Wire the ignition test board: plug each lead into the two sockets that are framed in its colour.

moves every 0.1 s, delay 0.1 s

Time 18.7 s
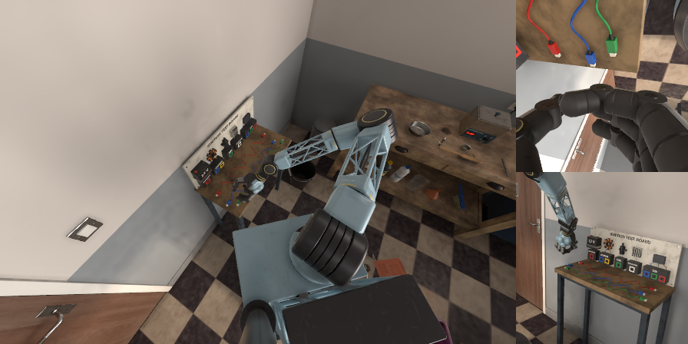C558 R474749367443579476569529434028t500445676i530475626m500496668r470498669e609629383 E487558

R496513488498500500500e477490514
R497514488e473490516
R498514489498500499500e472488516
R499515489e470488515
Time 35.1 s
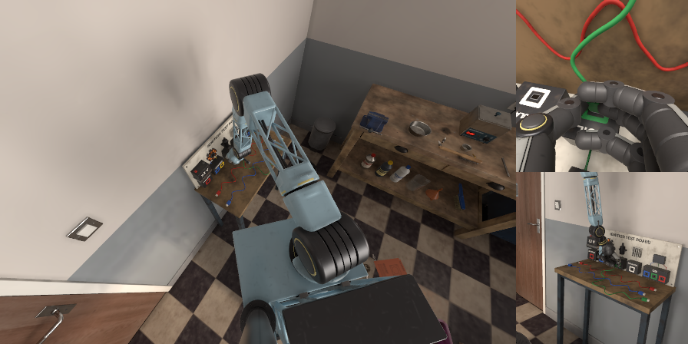C558 R454768451470584546442522422011t500470680i530484651m500505671r470480646e491599390 E487558

R498500500500499500500t500484498m500513506
Rt500481498m500517507
R499500501t500483497m500519507
Rt500490499m500510504
Rt500501500m500497499r500501501
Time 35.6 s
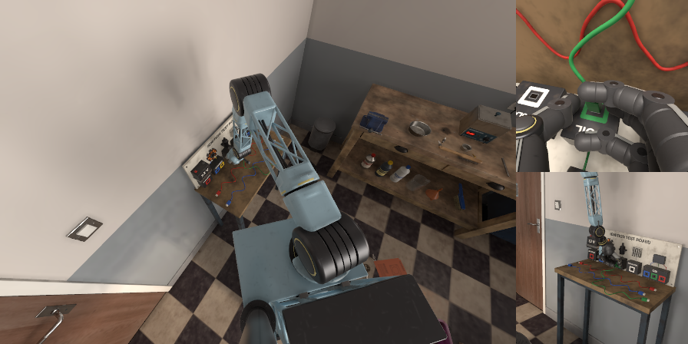C558 R454768450469584546443522421038t500456679i530484651m500518677r470480645e492599390 E487558

Rt500505501m500492498r500501502
Rt500506501r500502502
Rt500505501r500502503
Rm500498499
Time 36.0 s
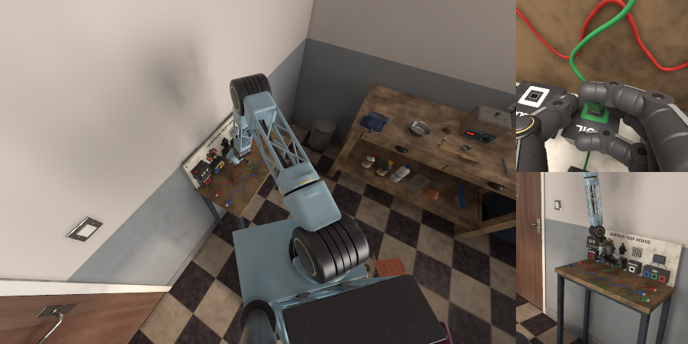C558 R454768451469583546443522421034t500457679i530484651m500515676r470480645e492599390 E487558

hold
Rr500501501
Rr500501500
Rr500500499
R502501499499499501500r500500499
R506501498497498502500
R509501498495497504500
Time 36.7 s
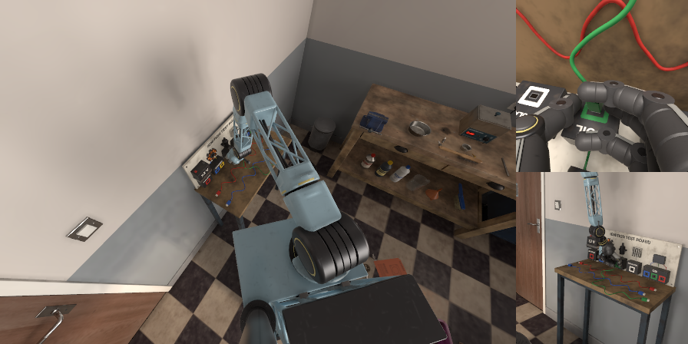C558 R454768451468583545443522421029t500460679i530484651m500513675r470481645e493599391 E487558

R510500500493496507500t500504499m500500502e556504519
R510500501492495508500t500507498
R510500502492495508500t500507497m500499502e575515519
R508500502493495508500t500506497m500499501e576519515
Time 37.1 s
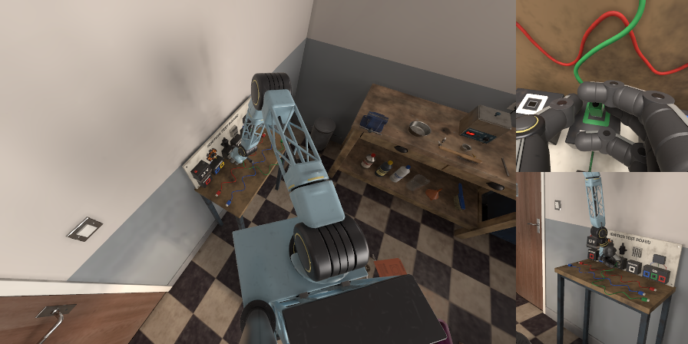C558 R458768450460584537446511417027t500463679i530484651m500513677r470481645e512601397 E487558

R507499503495496507500m500499501e565519510
Rt500502499e540513505
hold
R499500499499499501500
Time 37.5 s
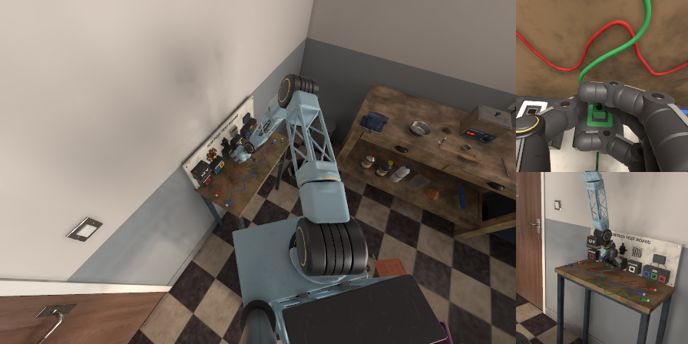C558 R460768451452583529450501414021t500469676i530484651m500513678r470481645e534607401 E487558

R500500500
hold
R499500500500500500500
hold
